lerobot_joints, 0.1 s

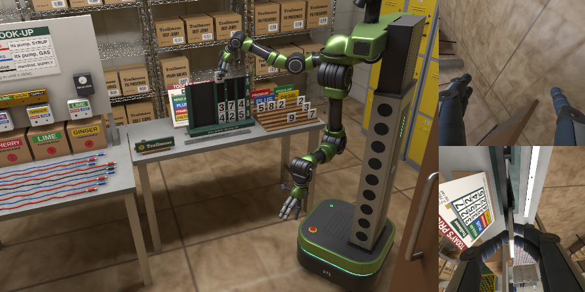R joints -23 72 46 -19 -77 -118, 820 104 1086, 20 39 -90, -85 52 3, 1, tips 0 -10 145, 12 9 146, -12 8 146. L joints 90 -17 121 0 -107 -1, 86 563 693, 1 59 -81, -2 -81 -59, 126, tips 0 75 145, 12 -74 147, -12 -74 147. Torso joints 501. Base. Camera -478 1674 1760, 56 -66 -49, -78 -62 -6
{"right_j1.pos": -23.4, "right_j2.pos": 72.3, "right_j3.pos": 45.6, "right_j4.pos": -18.8, "right_j5.pos": -76.9, "right_j6.pos": -117.7, "right_grip.pos": 1, "right_thumb_x.pos": 0.0, "right_thumb_y.pos": -10.4, "right_thumb_z.pos": 145.0, "right_index_x.pos": 11.5, "right_index_y.pos": 8.7, "right_index_z.pos": 146.5, "right_middle_x.pos": -11.5, "right_middle_y.pos": 7.5, "right_middle_z.pos": 146.3, "left_j1.pos": 89.7, "left_j2.pos": -17.3, "left_j3.pos": 120.6, "left_j4.pos": 0.2, "left_j5.pos": -107.3, "left_j6.pos": -0.8, "left_grip.pos": 100, "left_thumb_x.pos": 0.0, "left_thumb_y.pos": 75.2, "left_thumb_z.pos": 145.4, "left_index_x.pos": 11.5, "left_index_y.pos": -74.1, "left_index_z.pos": 146.5, "left_middle_x.pos": -11.5, "left_middle_y.pos": -74.1, "left_middle_z.pos": 146.5, "t1.pos": 500.8, "forward.pos": 0.0, "left.pos": 0.0, "turn_left.pos": 0.0}

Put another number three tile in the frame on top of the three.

{"right_j1.pos": -23.5, "right_j2.pos": 70.4, "right_j3.pos": 46.5, "right_j4.pos": -19.0, "right_j5.pos": -76.0, "right_j6.pos": -117.3, "right_grip.pos": 0, "right_thumb_x.pos": 0.0, "right_thumb_y.pos": -2.3, "right_thumb_z.pos": 141.5, "right_index_x.pos": 11.5, "right_index_y.pos": 2.5, "right_index_z.pos": 143.9, "right_middle_x.pos": -11.5, "right_middle_y.pos": 0.2, "right_middle_z.pos": 143.0, "left_j1.pos": 89.6, "left_j2.pos": -17.3, "left_j3.pos": 120.7, "left_j4.pos": 0.2, "left_j5.pos": -107.3, "left_j6.pos": -0.8, "left_grip.pos": 100, "left_thumb_x.pos": 0.0, "left_thumb_y.pos": 75.2, "left_thumb_z.pos": 145.4, "left_index_x.pos": 11.5, "left_index_y.pos": -74.1, "left_index_z.pos": 146.5, "left_middle_x.pos": -11.5, "left_middle_y.pos": -74.1, "left_middle_z.pos": 146.5, "t1.pos": 500.8, "forward.pos": 0.0, "left.pos": 0.0, "turn_left.pos": 0.0}
